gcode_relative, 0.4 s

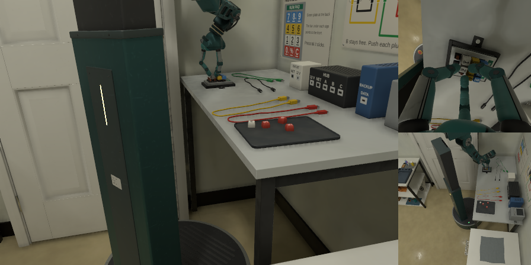R 434 170 56, 0 0 -100, 64 -77 0, 20, tips 0 -19 153, 15 8 152, -16 9 152. Base. Camera -521 -652 269, 67 65 -36, 68 -73 -4

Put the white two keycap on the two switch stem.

G91 G1 X-6.5 Y-7.6 Z16.3 A0.0 B0.0 C-2.5 S27.2
M100 (thumb) 0.0 -1.7 0.1
M100 (index) 3.6 1.3 0.2
M100 (middle) -1.4 0.8 0.0
